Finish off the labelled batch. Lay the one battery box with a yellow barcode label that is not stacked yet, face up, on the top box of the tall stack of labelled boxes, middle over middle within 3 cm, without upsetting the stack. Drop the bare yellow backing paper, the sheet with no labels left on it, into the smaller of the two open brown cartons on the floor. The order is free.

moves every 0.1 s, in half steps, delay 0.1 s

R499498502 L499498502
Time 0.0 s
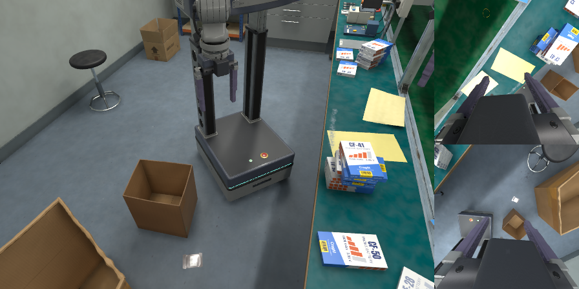C544 R502608396500600500409500458080e502545422 L657608417500600500409500458080e646545440

R515498499498496499500 L492498504498502499500
R537498497497490497500 L480498508496506501500
R568496495496484494500 L465498513495512502500
R596496495493476491500 L453498517492518504500
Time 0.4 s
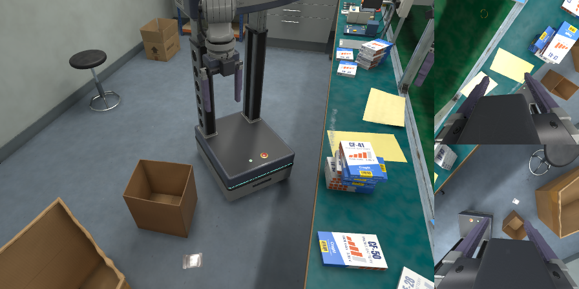C544 R509608395502600498412501452080e507545422 L653608418499600498408499462080e643545443

R617496496491472490500 L439496522489522502500
R628494500491470488500 L428496527486524503500
R632494506491468488500 L421494531486526503500
R634494511490468486500 L419494534484528503500
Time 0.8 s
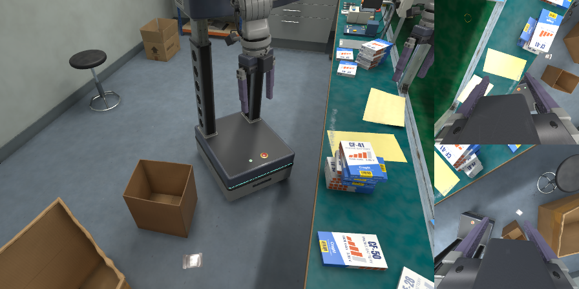C544 R536607395511599494425504433080e525545424 L638607423496599489402494479080e631545454

R632492516490468486500 L417492536484530503500
R630490522490468486500 L418492538484530503500
R628490528492470486500 L420490539484528503500
R630490535492470486500 L421490541484528503500
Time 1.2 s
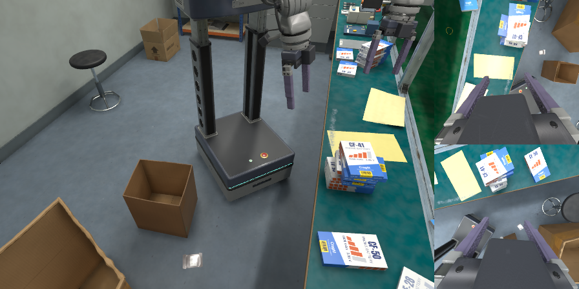C544 R564606400522597491444505418080e542545429 L620606431491597479400491502080e618545468

R629488539492470486500 L424488545484528503500
R627488544492470486500 L423488547482526502500
R623486549492472486500 L425486547482526502500
R621486555492472486500 L426486550483528500500
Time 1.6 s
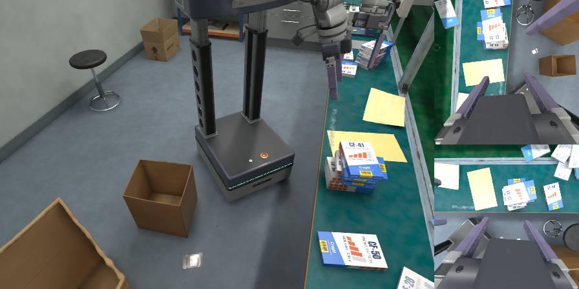C544 R591604409533594491463504407080e559545437 L604604440485594469403492523080e606545484

R618484560493472485500 L428484550483526500500
R616484566493472485500 L430484551483524500500
R608484567494472487500 L440484548483522500500
R599486566494474487500 L450486543485520499500
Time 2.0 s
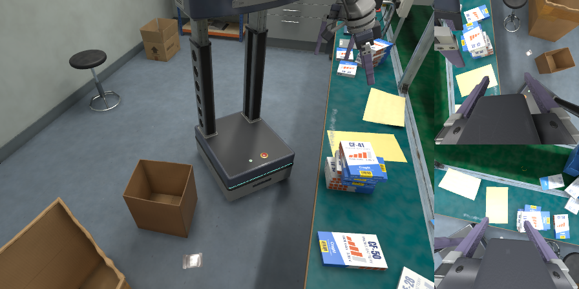C544 R616601423543590495484502401080e575545447 L589601451479589460409497541080e597545500

R581486557496480488500 L462490535489516500500
R558490545497486490500 L471492526491512501500
R535492528498490495500 L482494515
R515496512499496497500 L491496507498502499500
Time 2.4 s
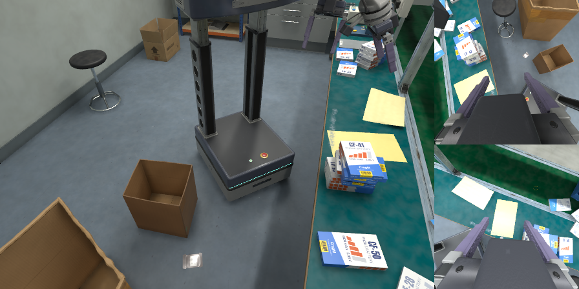C544 R630600433549587498496500400080e583545453 L583599457475587457413500549080e593545509

L497498501
R498498499
hold
hold
hold
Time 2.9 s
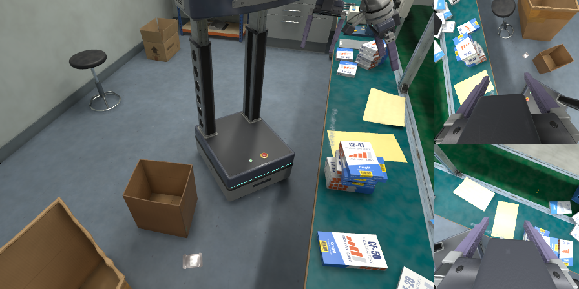C544 R630599433550587498496500400080e583545453 L583599457476587457413500549080e593545509

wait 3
R498502499 L500502500
R498510499e498512499 L500510500e502512501
R500520500e498522499 L500518500e502522501
R500526500e500528500 L500526500e500528500
R499534502e500536500 L499534502e500536500
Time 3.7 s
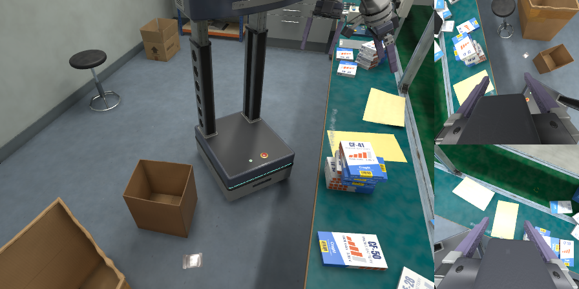C544 R630602433550587498496500400080e583549453 L583602457476587456413500549080e593549509

R499540502e500540500 L499540502e500540500
R500548500e503544499 L498548499e499544497
R500554500e508544496 L498554499e498544493
R500554500e507544498 L500554500e498544495
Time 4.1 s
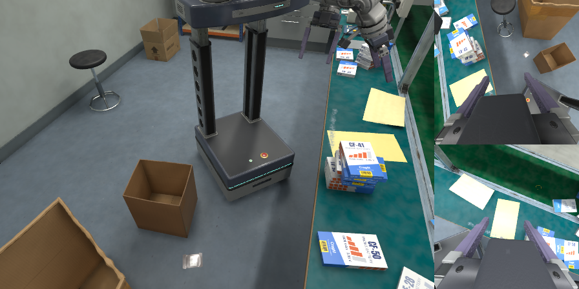C544 R630612433549587498496500400080e583558453 L582612457476587457413500549080e593558508

R500552500e503544499 L500552500e501544498
R500552500e503544499 L500552500e501544498
R499550502e501544498 L499550502e500544500
R499552502e503544499 L499552502e501544498
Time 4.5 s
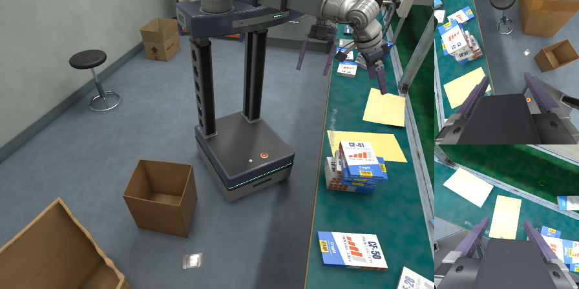C544 R630622433548588498496500400080e584568453 L582622457476588458413500549080e593568508

R500552500e503544499 L500552500e501544498
R500552500e503544499 L500552500e501544498
R500552500e501544498 L500552500e501544498
R500552500e501544498 L500552500e501544498
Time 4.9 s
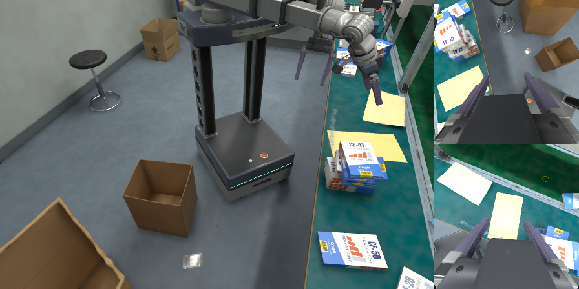C544 R630632433548588498496500400080e584578453 L582632457476588458413500549080e593578508

R500552500e501544498 L500552500e501544498
R499550502e498544499 L500550500e502544501
R499550502e498544499 L500550500e502544501
R498550499e501544498 L499550502e500544500
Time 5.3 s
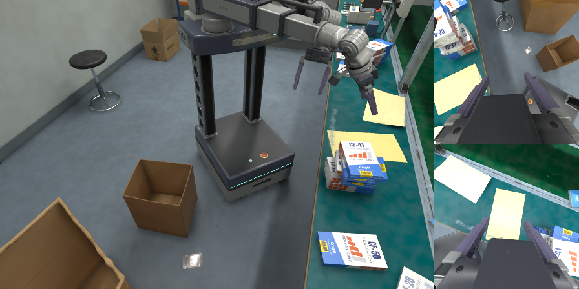C544 R630642433548587498496500400080e583588453 L583642457476588458413500549080e593588508

R498552499e501544498 L499550502e500544500
R500550500e501544498 L500550500e501544498
R500554500e503544499 L500554500e499544496
R500552500e503544499 L500552500e499544497
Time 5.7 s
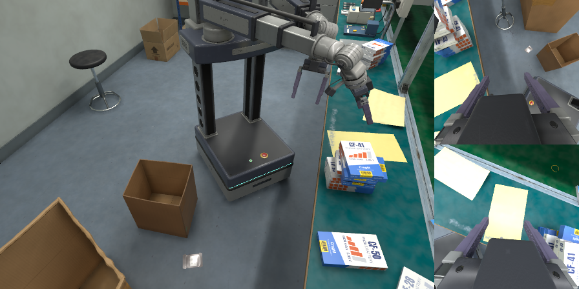C544 R630652433549587498496500400080e584598453 L583652457476588458413500549080e593598508

R499550502e500544500 L500550500e500544500
R499550502e500544500 L500550500e500544500
R500550500e501544498 L499550502e500544500
R500552500e503544497 L500552500e501544498
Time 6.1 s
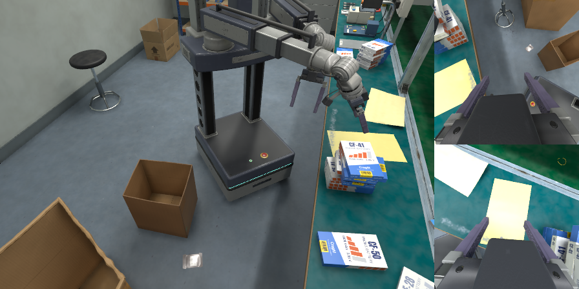C544 R630662433548587498496500400080e583608453 L583662457476588458413500549080e593608508

R500552500e503544499 L500552500e499544497
R500552500e501544498 L500550500e501544498
R500550500e501544498 L499550502e500544500
R500548500e498544499 L500550500e500544500
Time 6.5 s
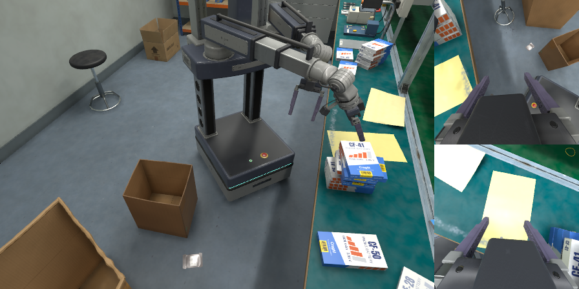C544 R630672433548587498496500400080e584618453 L583672457476587458413500549080e593618508

R500544500e496544499 L498544499e501544503
R500536500e494540500 L500534500e502540505
R499524502e496528501 L499524502e502528505
R499514502e498516499 L499514502e502516501
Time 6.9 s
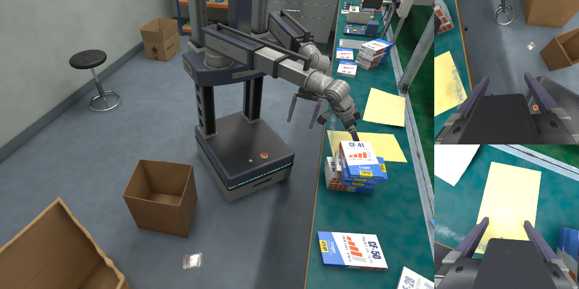C544 R630681433550587498496500400080e583627453 L583681457476587456413500549080e593627509

Re498508499 Le500508500
R498500499 L500500500
hold
hold
